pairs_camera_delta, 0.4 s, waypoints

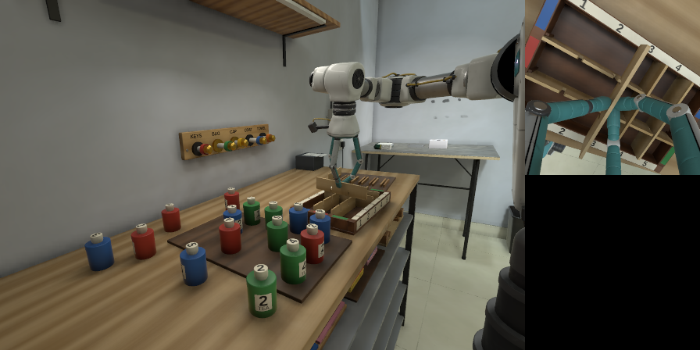R 231 25 766, 7 92 38, 64 -33 69, 0, tips 0 -8 199, 4 4 199, -4 4 199. Base. Camera 303, -5 -97 -23

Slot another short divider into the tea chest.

position x=-1 y=+0 z=-2 rotation rx=-5.8 ry=-0.3 rz=+4.3 grip=+29 thumb thumb_x=+0 thumb_y=+22 thumb_z=-9 index index_x=-25 index_y=-16 index_z=-14 middle middle_x=+25 middle_y=-16 middle_z=-14 | base forward=+0 left=+0 turn_left=+0.0
